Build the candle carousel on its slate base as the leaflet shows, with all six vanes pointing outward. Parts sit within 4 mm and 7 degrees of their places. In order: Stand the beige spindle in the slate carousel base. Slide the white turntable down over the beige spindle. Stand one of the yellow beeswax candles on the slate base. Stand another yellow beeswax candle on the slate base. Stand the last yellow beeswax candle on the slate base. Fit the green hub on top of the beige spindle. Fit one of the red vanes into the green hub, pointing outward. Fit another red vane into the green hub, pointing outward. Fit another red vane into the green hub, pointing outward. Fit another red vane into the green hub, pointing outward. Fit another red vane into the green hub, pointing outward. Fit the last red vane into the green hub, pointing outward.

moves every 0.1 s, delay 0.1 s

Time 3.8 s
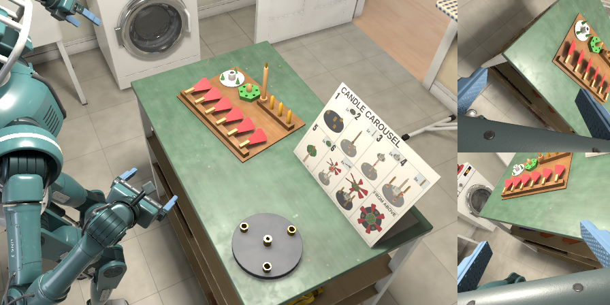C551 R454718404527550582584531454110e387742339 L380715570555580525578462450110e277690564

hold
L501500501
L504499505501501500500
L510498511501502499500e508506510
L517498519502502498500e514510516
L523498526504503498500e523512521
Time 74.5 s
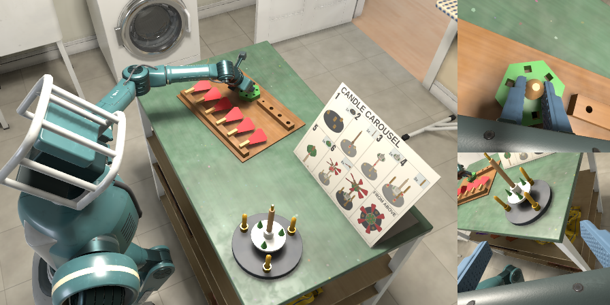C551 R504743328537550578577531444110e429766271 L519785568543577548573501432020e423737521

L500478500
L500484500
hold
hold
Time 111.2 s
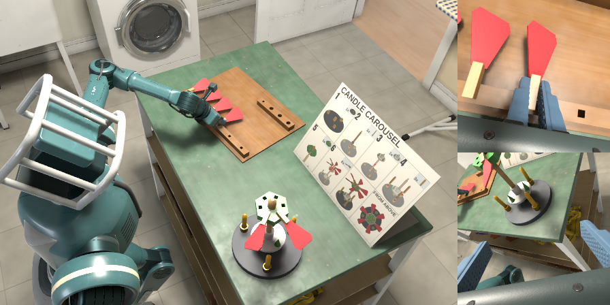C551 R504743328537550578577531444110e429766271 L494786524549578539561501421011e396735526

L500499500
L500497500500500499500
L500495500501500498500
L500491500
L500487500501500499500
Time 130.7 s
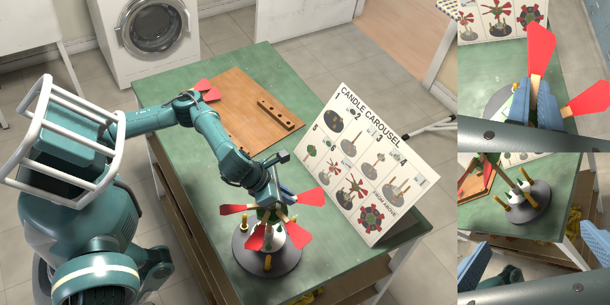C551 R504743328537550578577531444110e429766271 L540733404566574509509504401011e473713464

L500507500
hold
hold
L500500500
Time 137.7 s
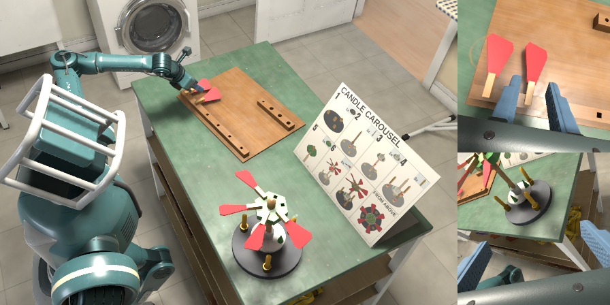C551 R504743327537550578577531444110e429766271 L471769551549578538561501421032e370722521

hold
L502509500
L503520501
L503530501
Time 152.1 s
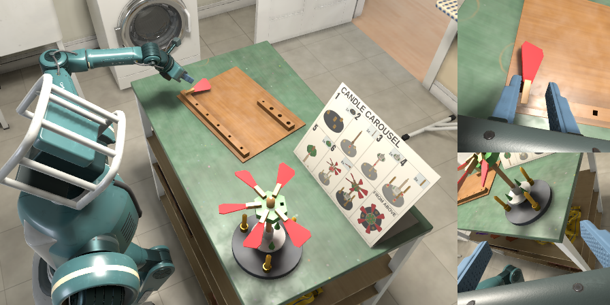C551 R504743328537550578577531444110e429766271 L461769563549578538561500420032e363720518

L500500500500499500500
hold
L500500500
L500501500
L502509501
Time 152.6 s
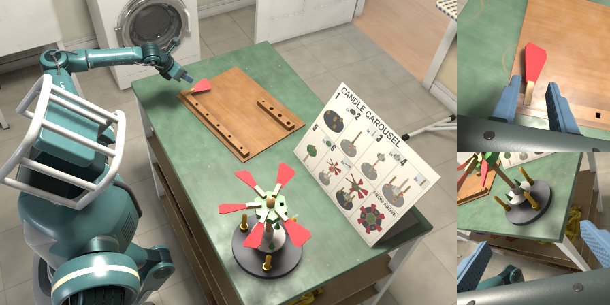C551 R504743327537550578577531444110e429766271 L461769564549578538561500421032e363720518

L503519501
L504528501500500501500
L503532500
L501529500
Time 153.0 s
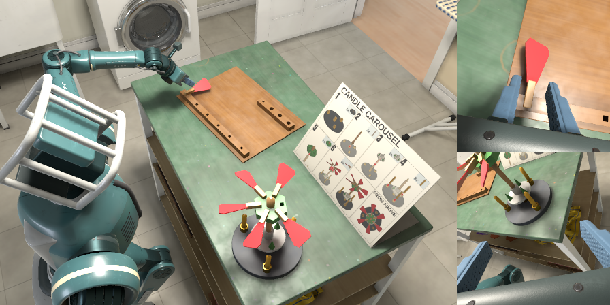C551 R504743327537550578577531444110e429766271 L462776564549578539561501421032e365720519

L499522500
L499512500
L500506500
hold
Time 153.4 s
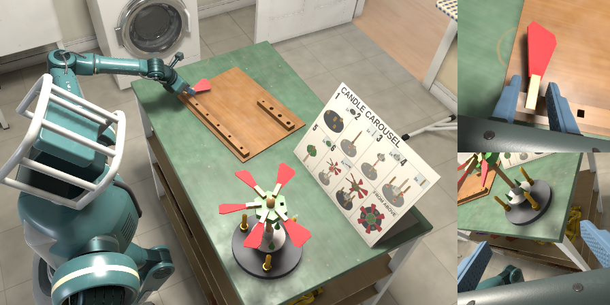C551 R504743328537550578577531444110e429766271 L462786564548579539561501421032e367721520

hold
hold
L500500500500500500468
hold
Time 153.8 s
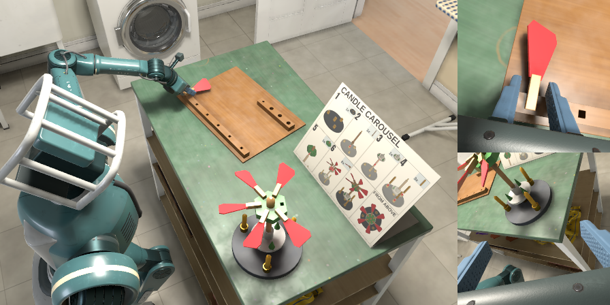C551 R504743327537550578577531444110e429766271 L462786564548579539561501421032e368721520

hold
hold
hold
hold
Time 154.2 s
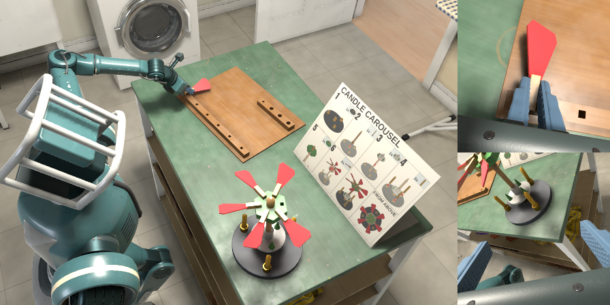C551 R504743327537550578577531444110e429766271 L462786565548579539561501421011e368721520

L500498499501500499500
L500496499502500498500
L499493499
L500490500
L500485500
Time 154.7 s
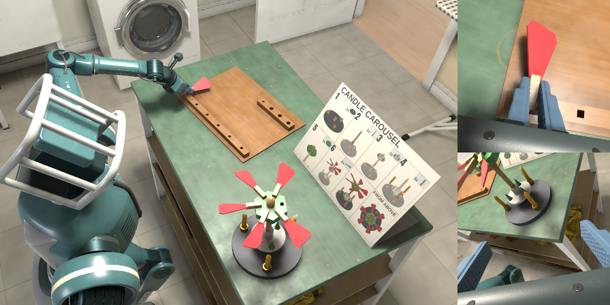C551 R504743328537550578577531444110e429766271 L462785564550577540561501421011e367721519

L500479500
L500481500
L500489500
hold
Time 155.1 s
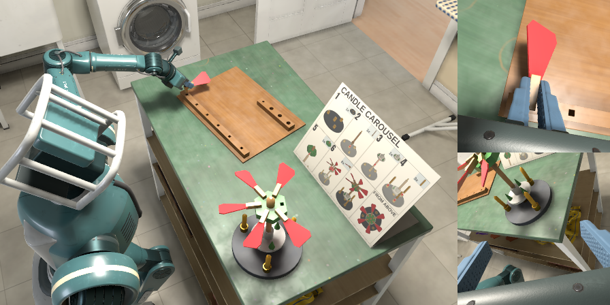C551 R504743327537550578577531444110e429766271 L462777564550577540561501421011e365720519

hold
hold
L502487497e497502499
L505475493501501500500e497503499
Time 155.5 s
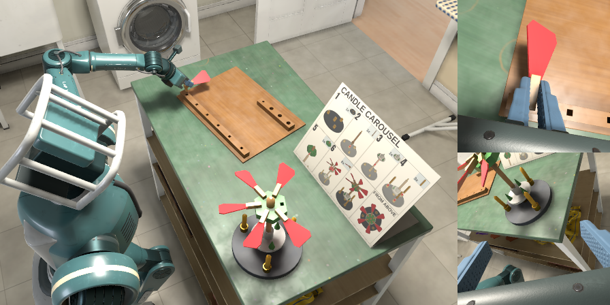C551 R504743327537550578577531444110e429766271 L462777564550577540562501421011e365720519

L510471484501502499500
L515477475500502500500
L521480466500503500500
L526479458500504500500
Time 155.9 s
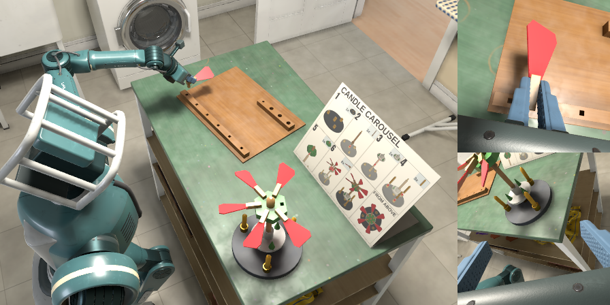C551 R504743328537550578577531444110e429766271 L467766556551577539560501420011e365721519

L528477453500505500500
L531475448500505500500
L531475448500505500500
L532475447500505500500
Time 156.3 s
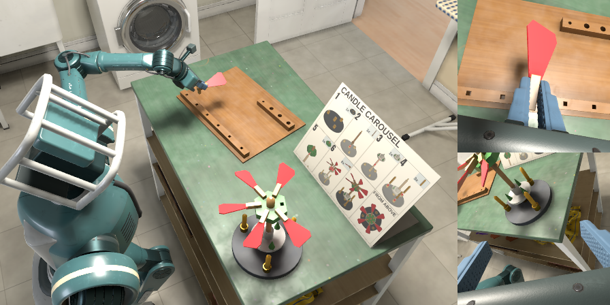C551 R504743328537550578577531444110e429766271 L479756536554577536554502416011e374724522

L532475447500505500500
L533475446500505500500
L532475447500505500500e561504502
L531475448500505499500
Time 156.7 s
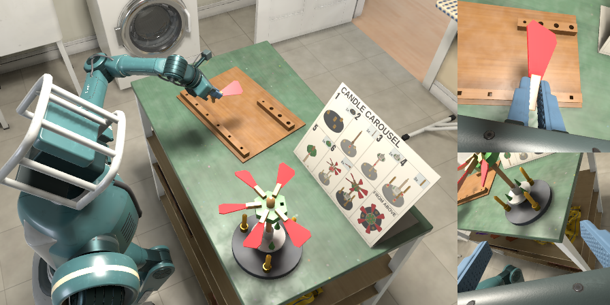C551 R504743328537550578577531444110e429766271 L492746514556577532548502412011e395729526

L532474446500505499500
L532476447500505500500
L532475446500505500500
L531476446500505500500
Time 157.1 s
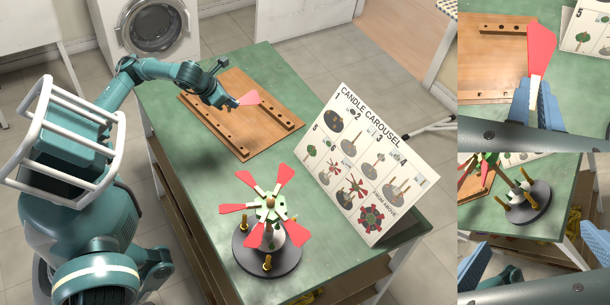C551 R504743328537550578577531444110e429766271 L506735492558577528541502409011e421728523

L531476445500505499500
L531478445500505499500e544475470
L530478444500506500500e539471467
L529478443500506500500e538472461
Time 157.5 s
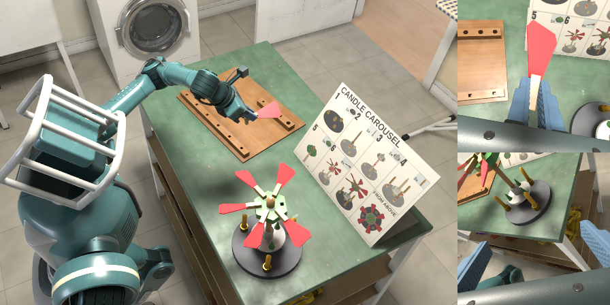C551 R504743328537550578577530444110e429766271 L521724466560577523534502406011e448717507

L528481443499506499500
L527482442499506499500
L525484440500506499500
L524487439500506499500
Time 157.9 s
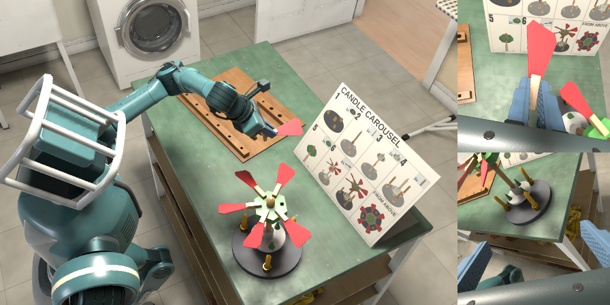C551 R504743328537550578577531444110e429766271 L531717445562577518527501404011e459711494

L522490438500506499500
L519494437500507499500
L513502435500507499500
L507510436499507500500
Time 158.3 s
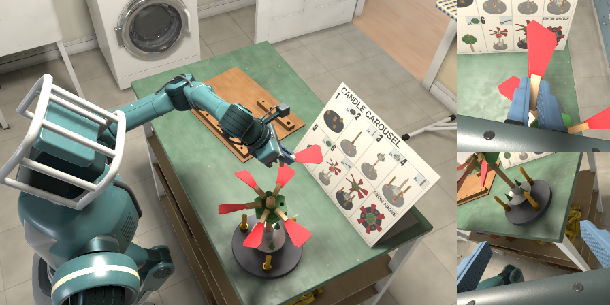C551 R504743327537550578577531444110e429766271 L539714419563576513519502402011e468705472

L498518443499507500500
L491524454500506499500
L488524469500504499500
L488520480499503500500
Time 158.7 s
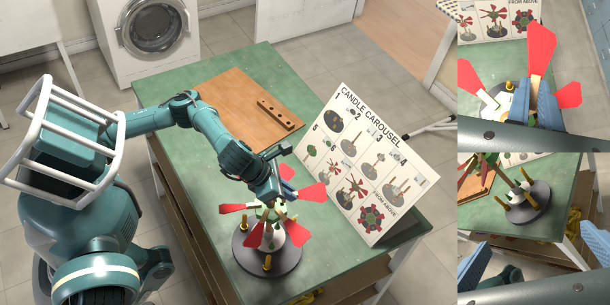C551 R504743328537550578577531444110e429766271 L538722397565576508510501401011e472706457

L493511491
hold
hold
hold
L503500511500500499500
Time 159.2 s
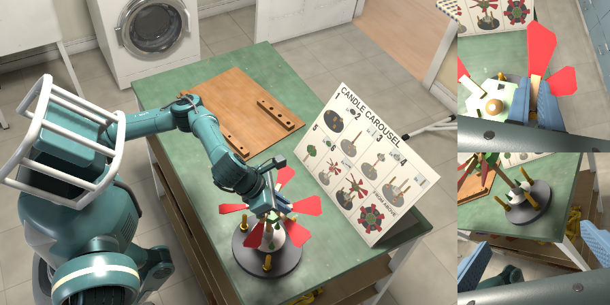C551 R504743327537550578577531444110e429766271 L536726394565576506508501400011e473709456

L506501521500499498500
L508505526500499498500
L507510523
L505510516500500499500
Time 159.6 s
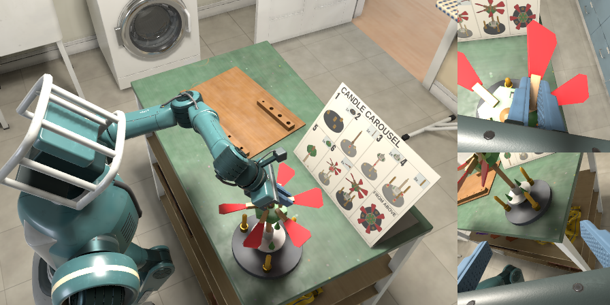C551 R504743328537550578577531444110e429766271 L538727401566575506509500400011e472710462

L503508510
L502506504500499499500
L501506501
L500507500
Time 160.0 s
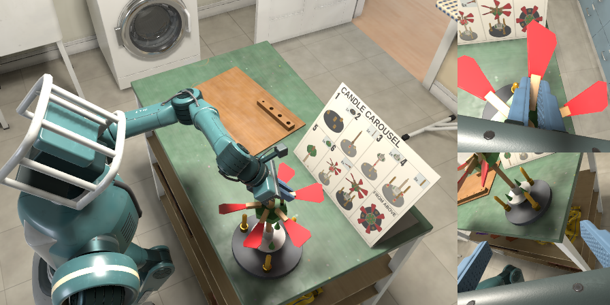C551 R504743328537550578577531444110e429766271 L539730405567574507510500400011e472713466

L500507500
L500507500
L501506500
L501504500
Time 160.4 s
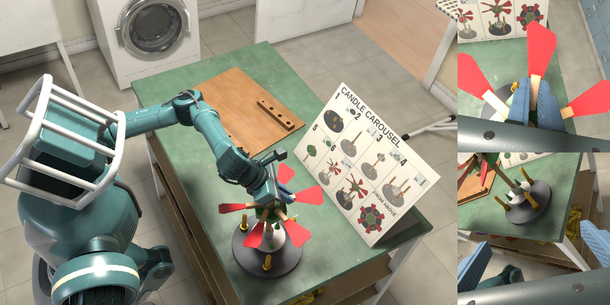C551 R504743327537550578577531444110e429766271 L539733405567574507510500400011e472714466

hold
hold
hold
L500503500
L500506500
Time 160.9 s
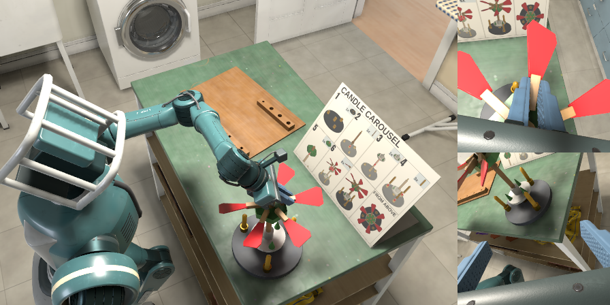C551 R504743327537550578577531444110e429766271 L540734405567574507510500400011e472715467

L500507500
L500506500500501500500
L502503497500506501500
L503502495500510503500
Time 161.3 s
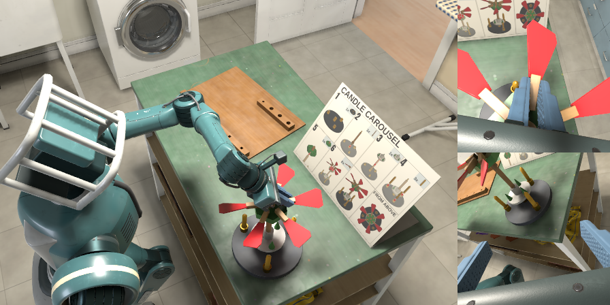C551 R504743327537550578577531444110e429766271 L540736405567574507509500400011e472716467

L504502493500513504500
L504501493500513503500
L503500496500508501500
hold
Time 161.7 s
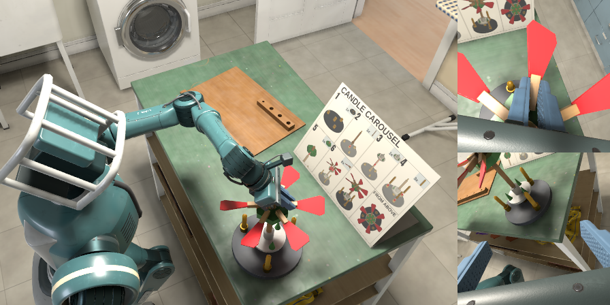C551 R504743327537550578577531444110e429766271 L541737403564577496493501400011e472717468

hold
hold
L500500500500500500513
hold
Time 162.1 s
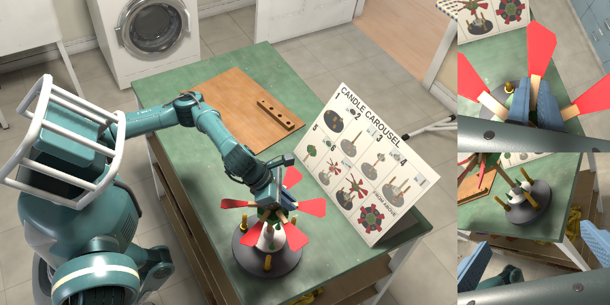C551 R504743327537550578577531444110e429766271 L542737402564577494491501400011e472717468

hold
hold
L498498500
L495495500
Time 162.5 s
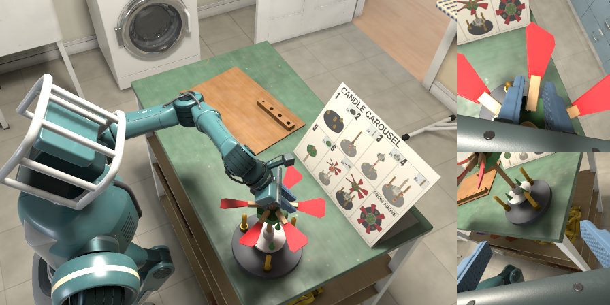C551 R504743327537550578577531444110e429766271 L542737402564577494491501400024e472717468

L491489501
L487484502
L483478502500500500540
L479471502500500500540
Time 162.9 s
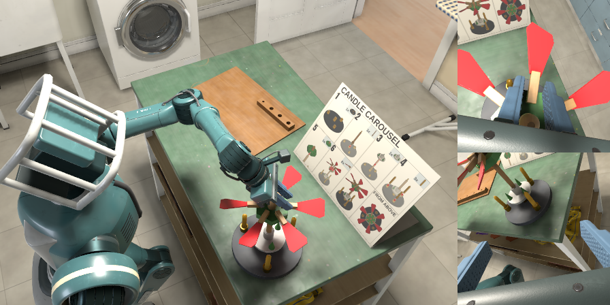C551 R504743327537550578577531444110e429766271 L538733403564577494491501400024e472715469

L477466502501500500540
L477465502
L479469502500500501500
L484476502
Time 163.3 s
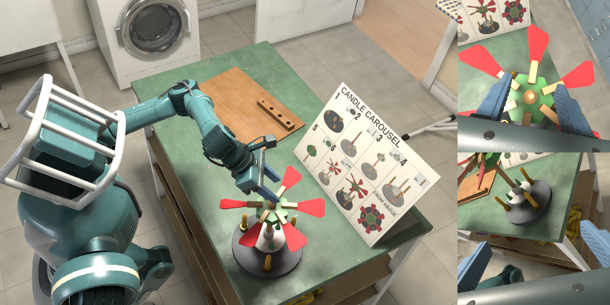C551 R504743327537550578577531444110e429766271 L529720403564576495490501400057e470708471

L490484501
L495493501
hold
hold
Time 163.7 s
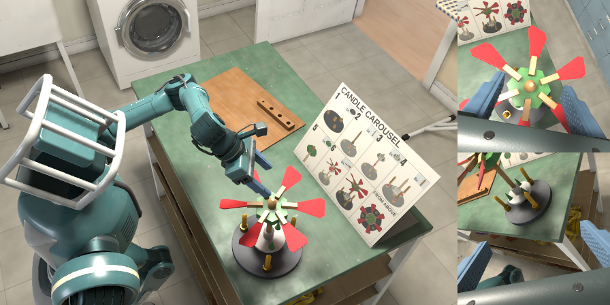C551 R504743327537550578577531444110e429766271 L524712404564577494490501400070e468704471

hold
hold
hold
hold
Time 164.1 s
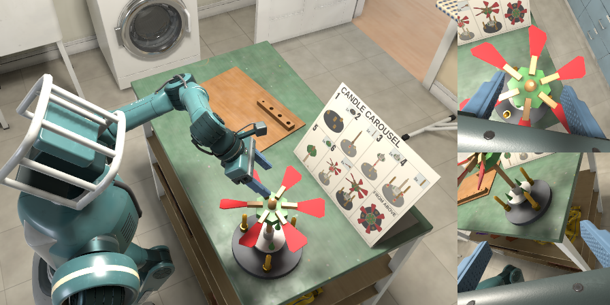C551 R504743327537550578577531444110e429766271 L524712404564577494491501400070e468704471

hold
hold
hold
hold
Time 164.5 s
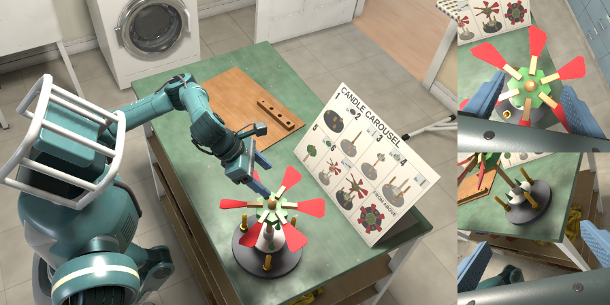C551 R504743327537550578577531444110e429766271 L524712404564577494491501400070e468704471

done
